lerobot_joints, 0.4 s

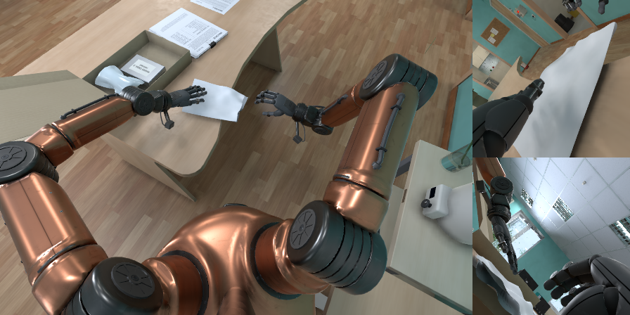R joints 39 60 -2 95 -95 -80 12, 502 -234 786, 52 64 -57, 35 45 82, 46, tips 13 10 105, 17 68 105, 3 69 105, -11 69 102. L joints 36 79 58 89 -80 25 -14, 576 13 764, 11 -18 -98, -52 83 -21, 25, tips 47 -87 63, 23 -121 82, 4 -129 85, -15 -122 81. Torso joints 36. Camera 41 -16 1404, 43 -12 -90, -26 -97 0
{"right_j1.pos": 38.9, "right_j2.pos": 59.9, "right_j3.pos": -2.1, "right_j4.pos": 94.9, "right_j5.pos": -94.7, "right_j6.pos": -79.6, "right_j7.pos": 12.4, "right_grip.pos": 57, "right_thumb_x.pos": 12.8, "right_thumb_y.pos": 10.1, "right_thumb_z.pos": 104.5, "right_index_x.pos": 17.5, "right_index_y.pos": 68.5, "right_index_z.pos": 105.1, "right_middle_x.pos": 3.3, "right_middle_y.pos": 68.6, "right_middle_z.pos": 105.3, "right_ring_x.pos": -10.9, "right_ring_y.pos": 69.3, "right_ring_z.pos": 101.9, "left_j1.pos": 36.2, "left_j2.pos": 78.7, "left_j3.pos": 57.6, "left_j4.pos": 89.3, "left_j5.pos": -80.1, "left_j6.pos": 25.1, "left_j7.pos": -13.5, "left_grip.pos": 31, "left_thumb_x.pos": 46.8, "left_thumb_y.pos": -87.0, "left_thumb_z.pos": 62.6, "left_index_x.pos": 22.9, "left_index_y.pos": -120.7, "left_index_z.pos": 81.5, "left_middle_x.pos": 3.8, "left_middle_y.pos": -128.6, "left_middle_z.pos": 85.3, "left_ring_x.pos": -14.6, "left_ring_y.pos": -121.7, "left_ring_z.pos": 81.3, "t1.pos": 35.8}

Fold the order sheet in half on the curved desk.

{"right_j1.pos": 38.8, "right_j2.pos": 59.2, "right_j3.pos": -2.1, "right_j4.pos": 95.5, "right_j5.pos": -94.6, "right_j6.pos": -79.5, "right_j7.pos": 12.6, "right_grip.pos": 57, "right_thumb_x.pos": 12.5, "right_thumb_y.pos": 10.2, "right_thumb_z.pos": 104.5, "right_index_x.pos": 17.8, "right_index_y.pos": 68.1, "right_index_z.pos": 105.1, "right_middle_x.pos": 3.2, "right_middle_y.pos": 68.2, "right_middle_z.pos": 105.2, "right_ring_x.pos": -10.9, "right_ring_y.pos": 68.9, "right_ring_z.pos": 102.2, "left_j1.pos": 36.4, "left_j2.pos": 81.0, "left_j3.pos": 56.6, "left_j4.pos": 88.0, "left_j5.pos": -81.4, "left_j6.pos": 24.1, "left_j7.pos": -14.3, "left_grip.pos": 31, "left_thumb_x.pos": 46.5, "left_thumb_y.pos": -86.8, "left_thumb_z.pos": 63.1, "left_index_x.pos": 22.5, "left_index_y.pos": -120.5, "left_index_z.pos": 81.7, "left_middle_x.pos": 3.8, "left_middle_y.pos": -128.6, "left_middle_z.pos": 85.3, "left_ring_x.pos": -14.6, "left_ring_y.pos": -121.9, "left_ring_z.pos": 82.0, "t1.pos": 31.3}
